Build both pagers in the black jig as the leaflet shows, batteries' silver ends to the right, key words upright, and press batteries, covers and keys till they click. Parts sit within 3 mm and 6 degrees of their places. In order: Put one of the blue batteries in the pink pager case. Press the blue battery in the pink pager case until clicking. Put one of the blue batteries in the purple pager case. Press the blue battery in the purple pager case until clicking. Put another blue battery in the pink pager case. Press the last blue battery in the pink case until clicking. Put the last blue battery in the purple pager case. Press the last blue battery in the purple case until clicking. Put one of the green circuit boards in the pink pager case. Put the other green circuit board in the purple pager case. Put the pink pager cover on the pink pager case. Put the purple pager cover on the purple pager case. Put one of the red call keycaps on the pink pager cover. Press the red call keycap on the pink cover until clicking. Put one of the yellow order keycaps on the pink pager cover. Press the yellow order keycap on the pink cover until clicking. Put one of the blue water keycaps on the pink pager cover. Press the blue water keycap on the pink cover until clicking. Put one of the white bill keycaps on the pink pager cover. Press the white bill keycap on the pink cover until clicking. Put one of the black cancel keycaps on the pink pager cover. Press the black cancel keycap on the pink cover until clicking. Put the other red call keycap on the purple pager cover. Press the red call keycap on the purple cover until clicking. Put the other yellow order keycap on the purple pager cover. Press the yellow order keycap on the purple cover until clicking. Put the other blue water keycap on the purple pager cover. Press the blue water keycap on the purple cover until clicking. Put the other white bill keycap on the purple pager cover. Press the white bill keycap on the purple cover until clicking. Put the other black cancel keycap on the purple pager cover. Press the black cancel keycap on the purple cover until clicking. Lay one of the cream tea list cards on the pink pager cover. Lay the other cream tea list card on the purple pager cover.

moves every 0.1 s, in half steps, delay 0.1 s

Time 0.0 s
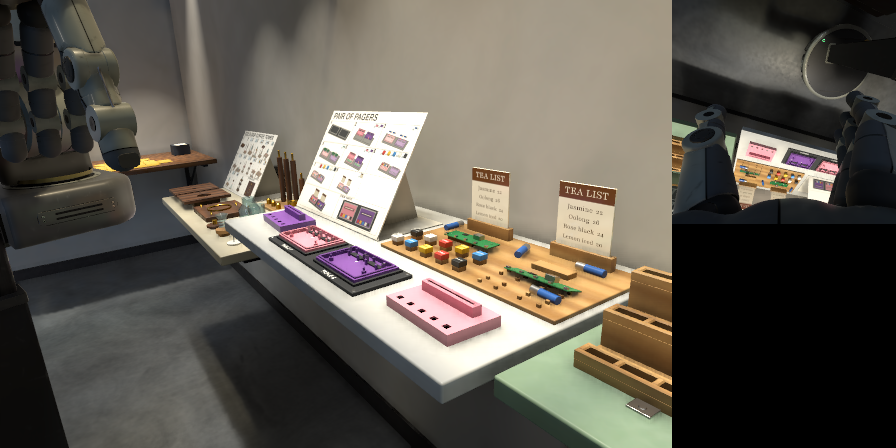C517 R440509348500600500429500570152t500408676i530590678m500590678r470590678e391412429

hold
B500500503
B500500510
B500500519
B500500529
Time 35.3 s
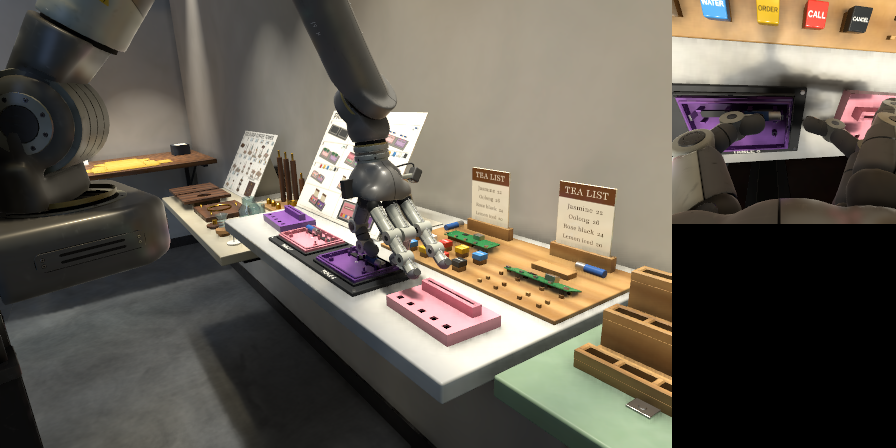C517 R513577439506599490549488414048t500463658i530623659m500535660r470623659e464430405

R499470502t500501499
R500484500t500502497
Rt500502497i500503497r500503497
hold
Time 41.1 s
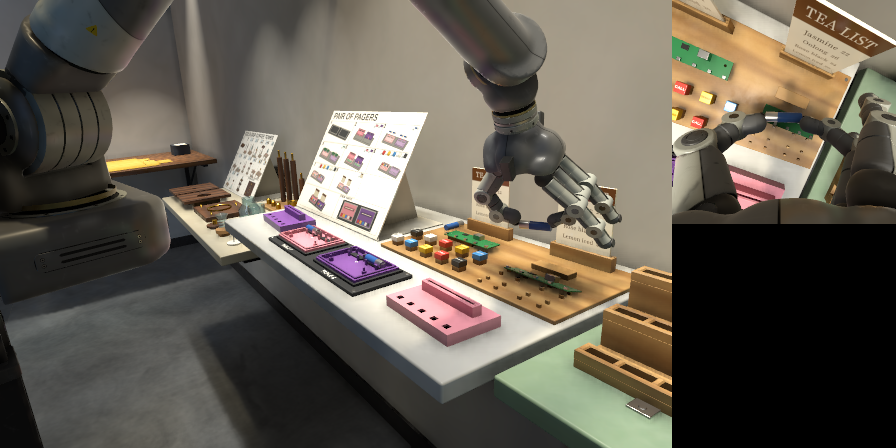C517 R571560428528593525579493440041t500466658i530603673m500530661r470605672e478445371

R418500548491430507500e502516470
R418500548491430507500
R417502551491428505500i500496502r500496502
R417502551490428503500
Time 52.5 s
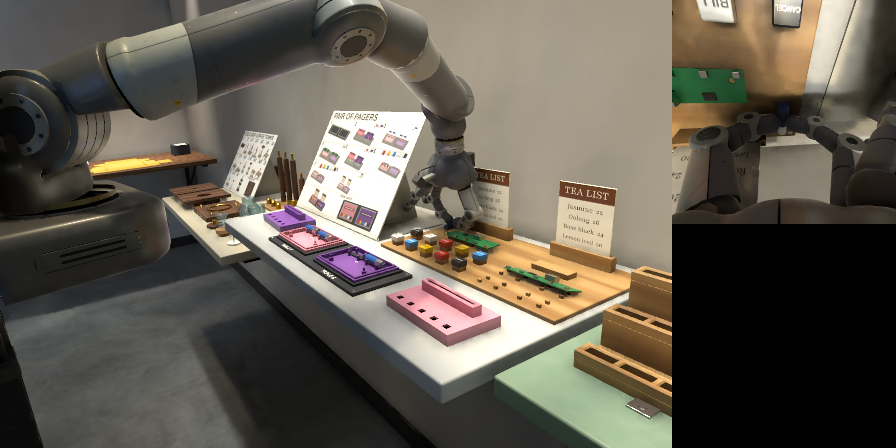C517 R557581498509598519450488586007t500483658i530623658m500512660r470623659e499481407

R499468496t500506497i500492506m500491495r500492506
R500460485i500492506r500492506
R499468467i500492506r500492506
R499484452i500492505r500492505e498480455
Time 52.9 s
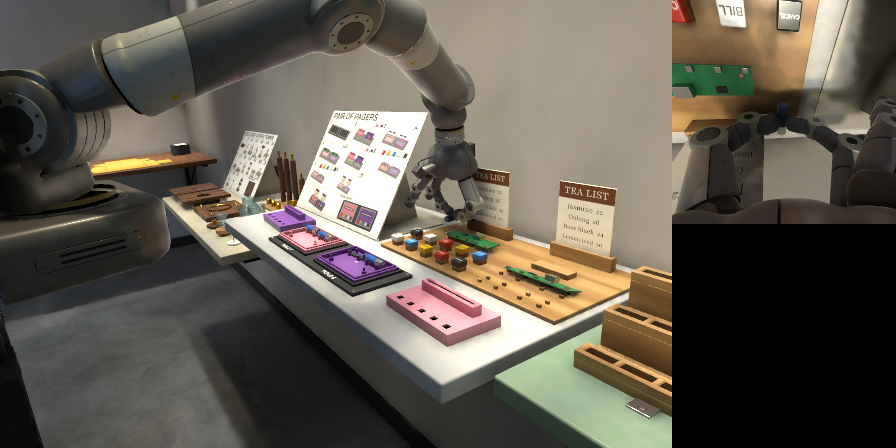C517 R557575495509598519450488586006t500483658i530614666m500512660r470614666e498477406

R499492446i500492505r500492505e498486451
R499498444500502500500i500492505r500492505e498488451
R496500443i500492505r500492505
R489498439501510502500i500493504r500492504
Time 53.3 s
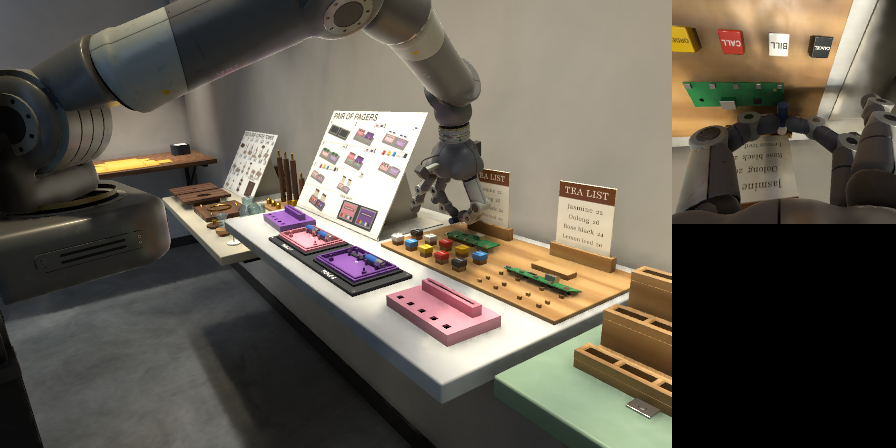C517 R557574484510598519451488586006t500483658i530605672m500512660r470605672e497473395

R476494436501524504500
R459488443503540503500e469440457
R444482458504556501500i500498501m500491496r500496501e451406487
R435480471504564501500e438388522
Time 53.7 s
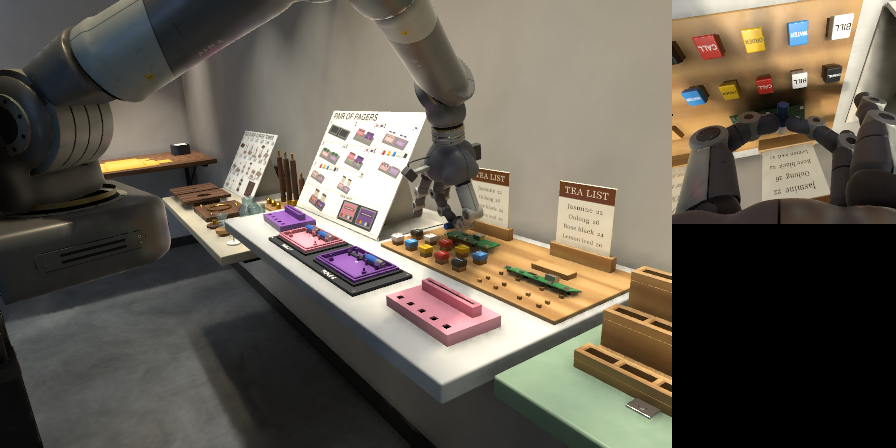C517 R550572471513597519472485595006t500483658i530599675m500512660r470597675e493465384

R433482475505566503500e428388546
R433482475507566502500e419396560
R435480475506566500500e414408564
R433480477506566498500e418426557
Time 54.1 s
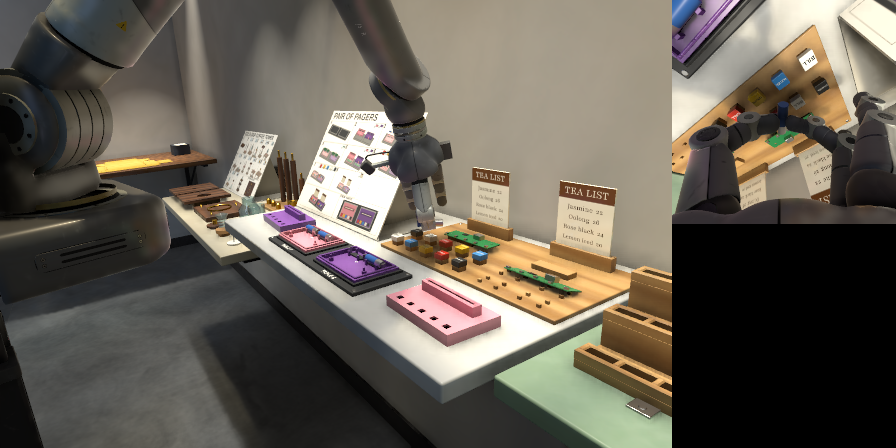C517 R536568465521597515521480596006t500483658i530598675m500512660r470594676e477440393

R432484480504566499500
R428486481503562497500
R418488488503560497500
R411492494503556497500
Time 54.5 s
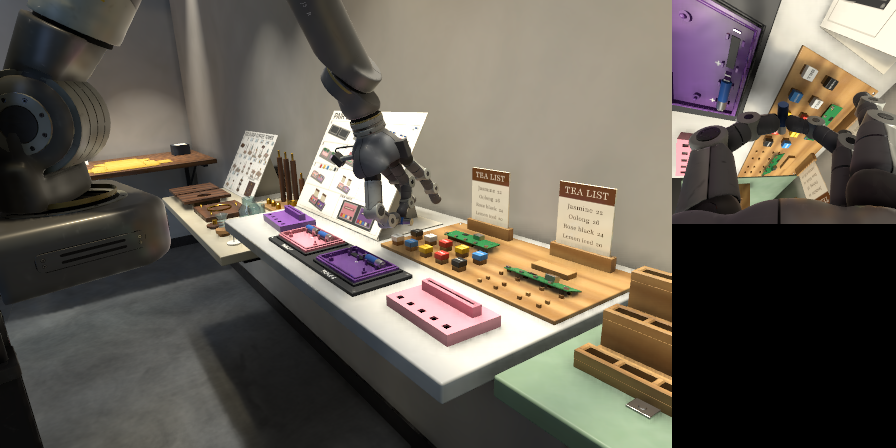C517 R520565460529595507562475574006t500483658i530598675m500512660r470594676e459426405

R414506497501548498500
R425522500501538498500
R451536502500524500500
R476544503500510500500
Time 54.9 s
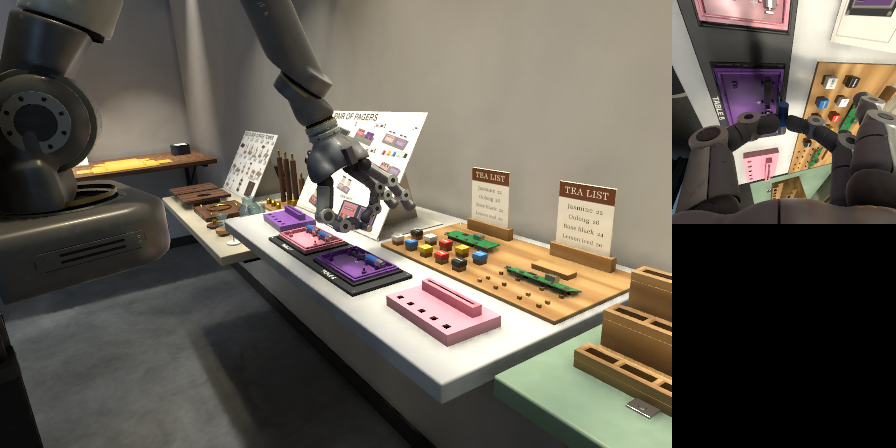C517 R503567460532595499583472549006t500483658i530598675m500512660r470594676e446420415

R492542500e524518524
R498530501
R500516500
R500508500500500500500
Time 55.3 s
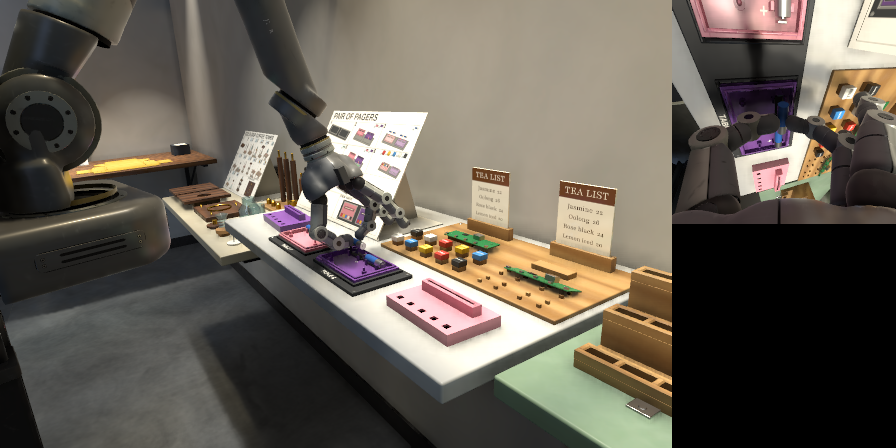C517 R501575460532595498584472547006t500483658i530598675m500512660r470594676e450424420

hold
hold
hold
R500506500
R501512502498498499500
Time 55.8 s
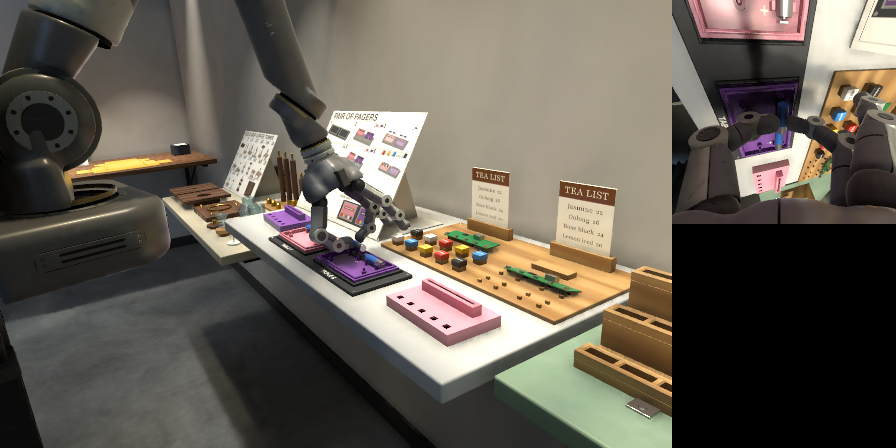C517 R501576460532595498584472547006t500483658i530598675m500512660r470594676e450424421

R501514502
R500510500
R499506498
hold
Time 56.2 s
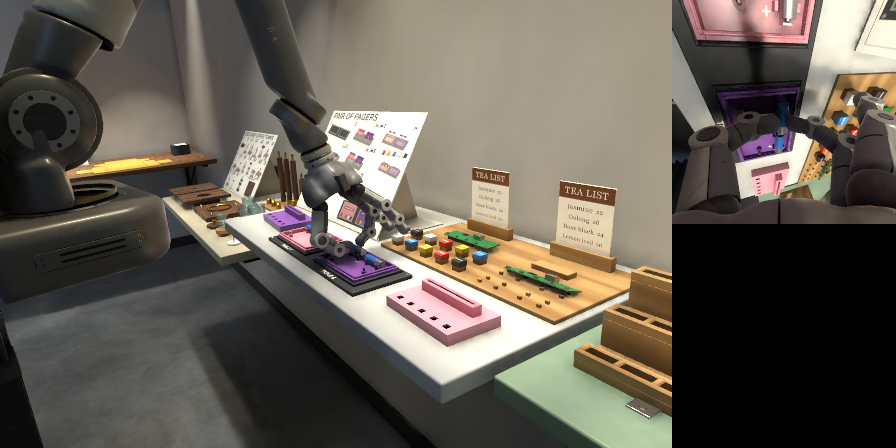C517 R501578460533594498583472548006t500483658i530598675m500512660r470594676e451426424

R500504500
hold
hold
Rt500503499m500495498
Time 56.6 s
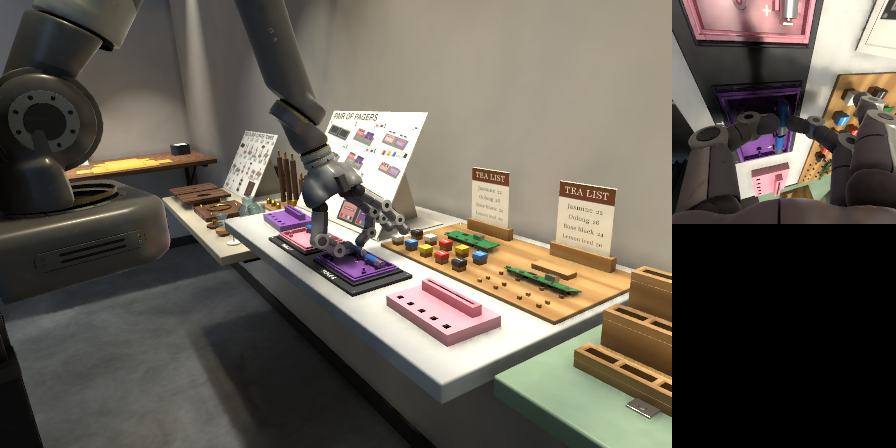C517 R501578460533594498583472548006t500483658i530598675m500512660r470594676e451426424

Rt500501500m500499500
Rt500498500m500501500
Rt500497500m500503500
Rt500495500m500505500
Rt500494500i500508496m500509500r500509496
R500500500t500496500i500515491m500507500r500519490
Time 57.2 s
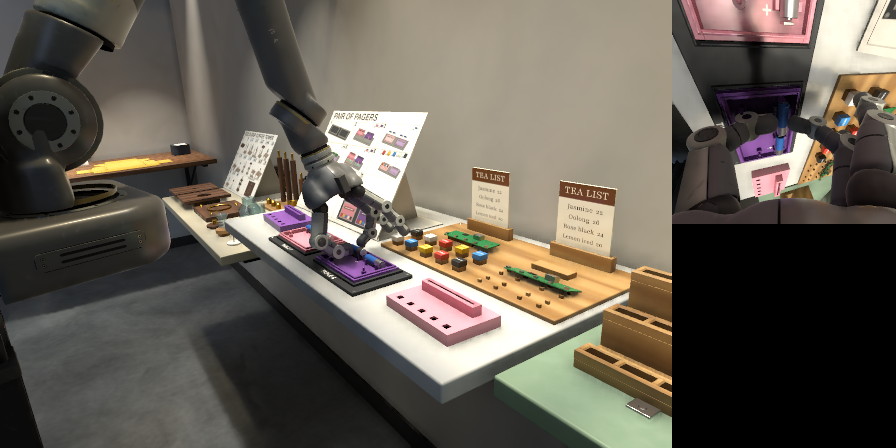C517 R501579460533594497583472548012t500480658i530598675m500515660r470594676e452426424

Ri500516490m500504500r500518490
Ri500513491r500516490
Rt500499500i500512491r500513491
R502488499i500510491r500511492
